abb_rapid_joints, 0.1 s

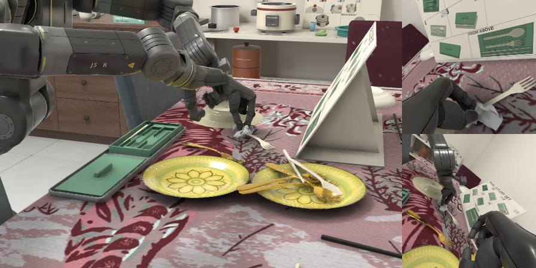R joints 74 80 -78 114 114 -31 -38, 461 -254 887, 21 27 -94, 58 74 34, 9, tips 18 30 106, 18 64 108, 7 44 74, -10 41 66, -22 39 60. L joints 85 18 -102 94 39 -80 116, 546 30 769, 7 -14 -99, -90 -45 0, 0, tips 16 -38 126, 25 -50 126, 7 -48 126, -10 -43 56, -22 -42 51. Torso joints 227. Base. Camera 479 -1302 1197, -3 95 -32, 100 3 -1
T_ROB_R: MoveAbsJ [73.5,80.3,-77.8,114.0,113.8,-30.5,-37.9], vmax, fine, tool0;
T_ROB_R: g_MoveTo 8.5;
T_ROB_R: Set_thumb [17.8,30.2,106.3];
T_ROB_R: Set_index [17.9,63.8,108.2];
T_ROB_R: Set_middle [6.7,43.7,73.9];
T_ROB_R: Set_ring [-10.2,40.5,66.3];
T_ROB_R: Set_little [-21.6,39.1,59.6];
T_ROB_L: MoveAbsJ [85.0,18.4,-101.9,93.9,39.4,-80.1,116.2], vmax, fine, tool0;
T_ROB_L: g_MoveTo 0.0;
T_ROB_L: Set_thumb [16.3,-38.3,125.6];
T_ROB_L: Set_index [24.7,-49.8,125.6];
T_ROB_L: Set_middle [7.1,-47.7,125.9];
T_ROB_L: Set_ring [-10.4,-42.9,56.1];
T_ROB_L: Set_little [-21.9,-41.7,51.0];
Set_torso [226.8];
Set_base [0.0,0.0,0.0];

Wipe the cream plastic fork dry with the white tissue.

T_ROB_R: MoveAbsJ [73.5,80.3,-77.8,114.1,113.9,-30.5,-37.9], vmax, fine, tool0;
T_ROB_R: g_MoveTo 8.2;
T_ROB_R: Set_thumb [18.1,30.1,105.5];
T_ROB_R: Set_index [17.9,63.8,108.1];
T_ROB_R: Set_middle [6.7,43.7,73.4];
T_ROB_R: Set_ring [-10.3,40.5,66.5];
T_ROB_R: Set_little [-21.4,39.2,59.6];
T_ROB_L: MoveAbsJ [85.6,19.5,-101.5,95.5,39.8,-80.8,115.9], vmax, fine, tool0;
T_ROB_L: Set_thumb [16.3,-56.3,119.1];
T_ROB_L: Set_index [21.3,-40.9,122.0];
T_ROB_L: Set_middle [5.2,-39.8,121.2];
T_ROB_L: Set_ring [-10.5,-43.0,55.8];
T_ROB_L: Set_little [-21.3,-41.0,51.2];
Set_base [0.0,-0.1,0.0];
